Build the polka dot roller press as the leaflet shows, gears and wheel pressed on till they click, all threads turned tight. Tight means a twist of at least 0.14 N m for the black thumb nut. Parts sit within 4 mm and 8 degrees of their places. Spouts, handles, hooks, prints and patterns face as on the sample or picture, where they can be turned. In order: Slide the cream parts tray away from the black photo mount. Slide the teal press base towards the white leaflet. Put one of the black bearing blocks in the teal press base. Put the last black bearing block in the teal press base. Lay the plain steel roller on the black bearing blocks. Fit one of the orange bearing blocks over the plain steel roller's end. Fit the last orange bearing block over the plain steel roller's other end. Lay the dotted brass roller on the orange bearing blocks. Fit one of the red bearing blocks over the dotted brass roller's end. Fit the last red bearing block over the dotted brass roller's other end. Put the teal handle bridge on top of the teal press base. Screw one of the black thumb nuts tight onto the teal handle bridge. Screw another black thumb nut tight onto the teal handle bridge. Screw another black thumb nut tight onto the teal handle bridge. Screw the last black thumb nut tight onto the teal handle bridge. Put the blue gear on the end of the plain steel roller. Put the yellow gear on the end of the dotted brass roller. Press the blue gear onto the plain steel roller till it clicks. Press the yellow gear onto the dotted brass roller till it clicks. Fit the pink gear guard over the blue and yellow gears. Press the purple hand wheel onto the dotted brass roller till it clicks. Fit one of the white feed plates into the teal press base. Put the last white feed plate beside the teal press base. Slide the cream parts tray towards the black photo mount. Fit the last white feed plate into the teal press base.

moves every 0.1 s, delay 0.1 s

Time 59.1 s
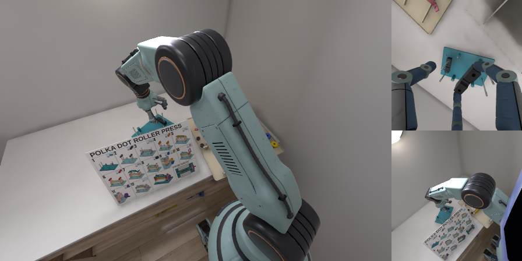C554 R445639372508598518425518436080t500447647i542520647m462524647e497540308 E474554

R455511481502482499500
R465513486502484499500
R478512491501488500500
R489509496501493500500
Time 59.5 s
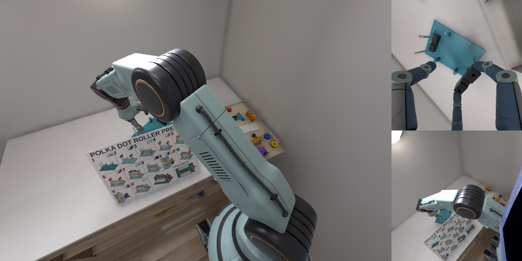C554 R428645365505597523443522420080t500447647i542520647m462524647e489545306 E474554

R496504499
hold
hold
hold
hold
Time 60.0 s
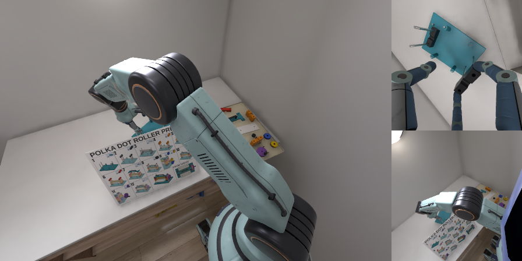C554 R428645365505597523444522420080t500447647i542520647m462524647e488546306 E474554

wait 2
R500501500
R500503500
R500504500
R499504500
R500505500
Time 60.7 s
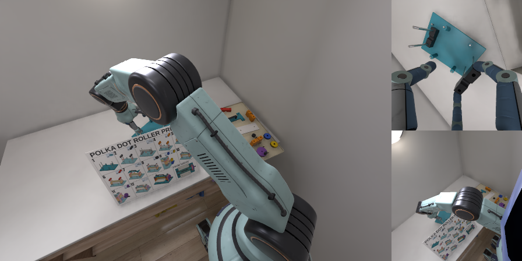C554 R428646365505597523444522420080t500447647i542520647m462524647e488547306 E474554

R500506500
R500510500
R500516500
R500525500
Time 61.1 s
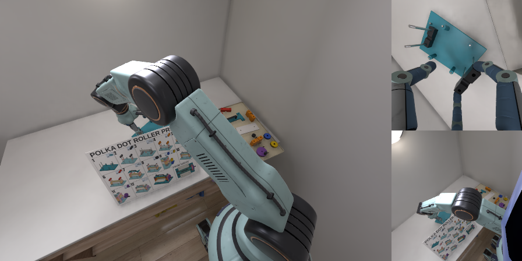C554 R428650365505597523444522420080t500447647i542520647m462524647e487549307 E474554

R500532500
R500535500
R500535500
R500529500
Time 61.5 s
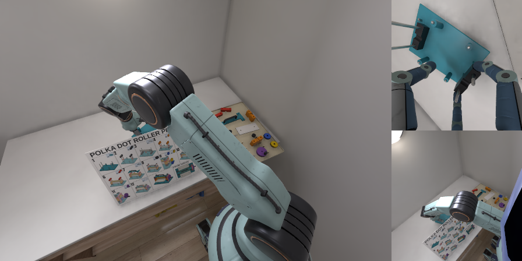C554 R428666365505597523444522420080t500447647i542520647m462524647e483557309 E474554

R500521500
R500513500
R500507500
hold
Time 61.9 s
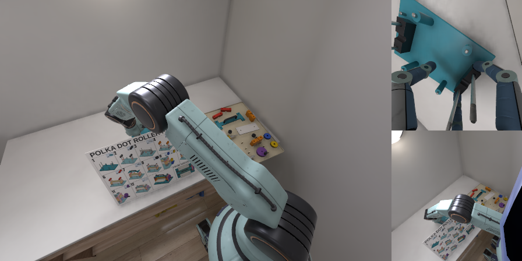C554 R428673365505597523444522420080t500447647i542520647m462524647e482560311 E474554

hold
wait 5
R501500501i496500500m504499500
R502500501i499500500m500500501
R502500501t500498500i502501500m498501500
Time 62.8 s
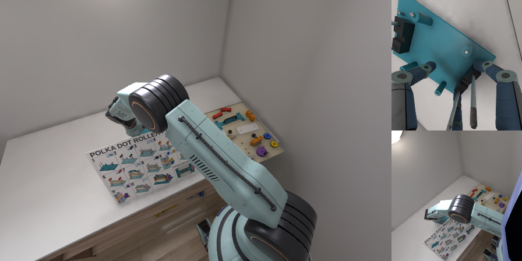C554 R428673366505597523444522420081t500447647i542520647m461524647e482560311 E474554

R502500501t500501500
R502498501
R501493502
R503484507500501500500
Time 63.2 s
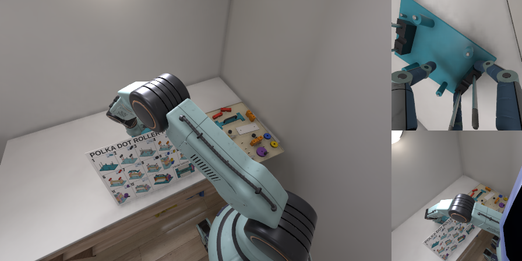C554 R429671366505597523444522420083t500448647i544521647m459525647e483559311 E474554

R507476513500503501500
R513467522500506501500i502503500m496502500
R519462529499508502500i501504500m496501500
R526459533499510503500
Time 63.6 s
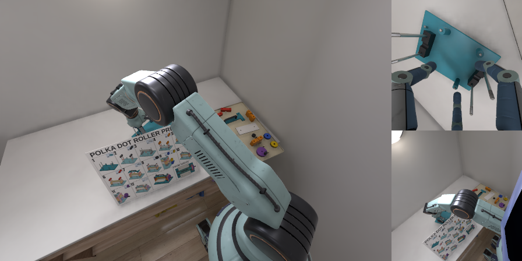C554 R434658375505597522437520425085t500448647i545523647m457526647e489553313 E474554

R532459534499512503500i500502500
R538462531498514503500
R543466527498516503500i500501500
R549471522498518503500
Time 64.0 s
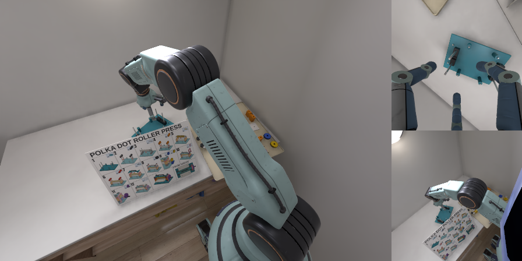C554 R451641389504598519422515439086t500448647i544525647m456526647e500545316 E474554

R554475516498519503500
R558480511498521504500
R560486506498522504500
R561491500498522503500
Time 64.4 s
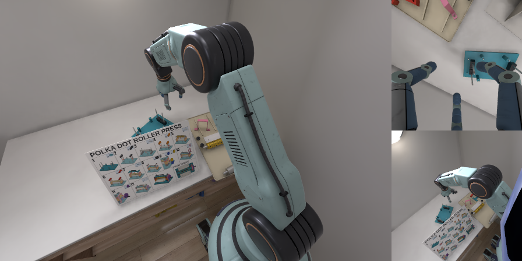C554 R476632394503599515406508466086t500448647i544525647m456526647e514535316 E474554

R563495495497523503500
R561500490497523503500
R561504486497523502500
R559507481497523502500
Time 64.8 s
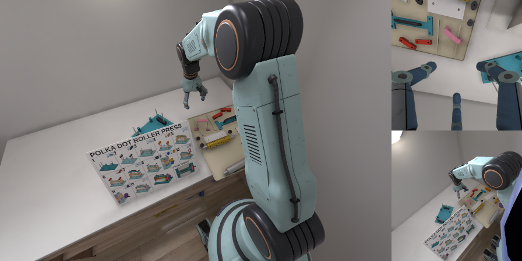C554 R506632389502600509400502505086t500448647i544525647m456526647e527527312 E474554

R558510477497523502500
R556513473497523502500
R553516470497523501500
R549519466497522501500
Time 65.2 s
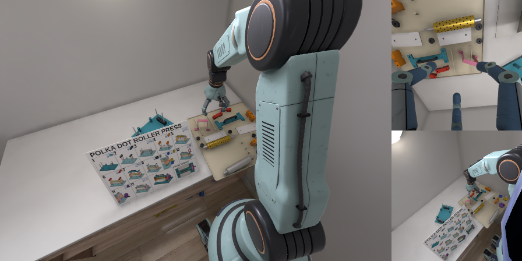C554 R528637379501600506406499535086t500448647i544525647m456526647e537521307 E474554

R546521463497521501500
R541522459496521500500
R537524455496521500500
R530526452497519500500
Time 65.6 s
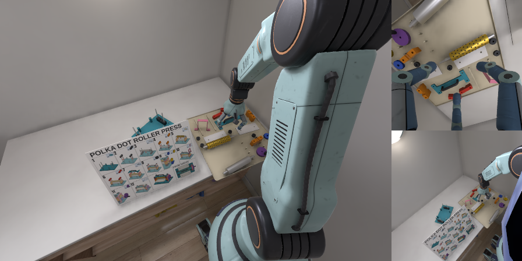C554 R547647361500600501422500563086t500448647i544525647m456526647e544518304 E474554

R523527449497518500500
R515528447497517499500
R508528447498515499500
R502524453498511500500
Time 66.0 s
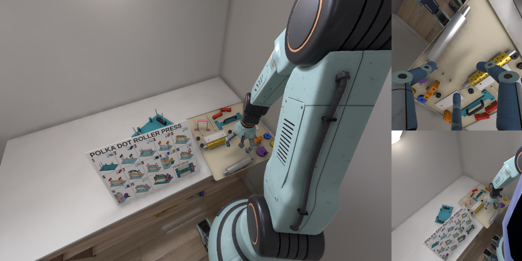C554 R554660338500600497441502581086t500448647i544525647m456526647e547518304 E474554

R498520462498509500500
R498514475498506500500
R498509486
R499504494500501500500
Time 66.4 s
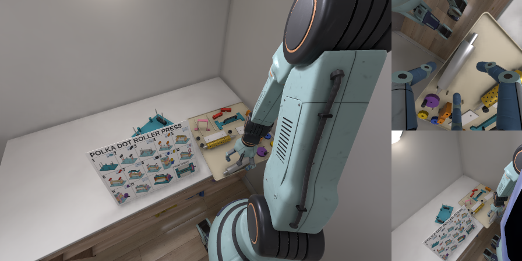C554 R553666326499600495449504586086t500448647i544525647m456526647e547520306 E474554

hold
hold
hold
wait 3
R498505501499500500500t500512500i490494500m510494500
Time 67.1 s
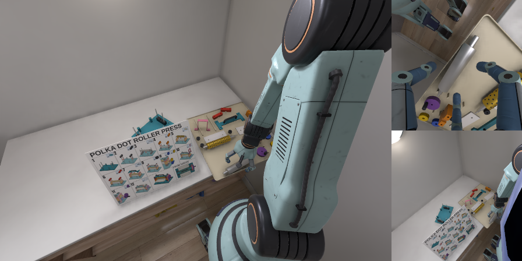C554 R553666325499600496449504586086t500448647i544525647m456526647e547520306 E474554

R495511501498500500500
R494514501498501500500t500502500i497499500m502498500
R495515501498501500500t500508499i489494498m511494498
R497514500t500504499i495497499m505497499
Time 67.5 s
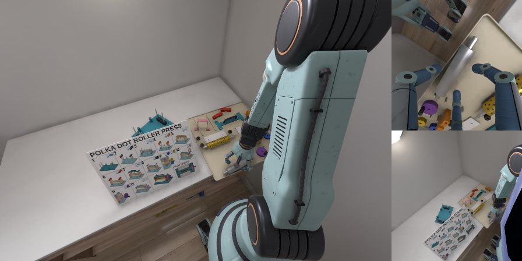C554 R551671325500600493450506586069t500457647i537521647m463521647e546525313 E474554

R499511500t500512498i487492497m514492497
R500509500t500499501i503502501m497502501
R500508500t500497501i505503501m495503501
R500507500
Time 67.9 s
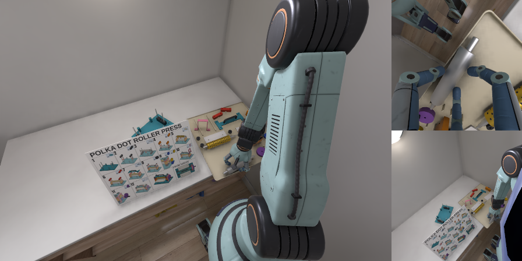C554 R551676325500600492450507586053t500464646i530517646m471517646e546528318 E474554

R500504500
hold
R500500500
hold
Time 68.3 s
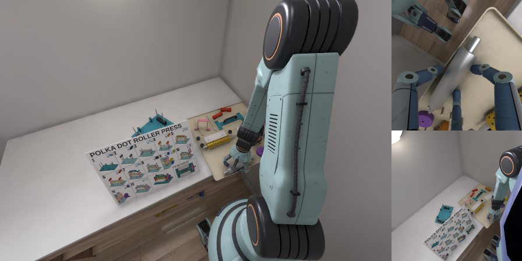C554 R551678326500600492450506586062t500461647i534520646m466520646e546529319 E474554

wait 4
Rt500510501i494496501m506496501
hold
Rt500511500i493496500m507496500
Rt500513498i493496499m507496499
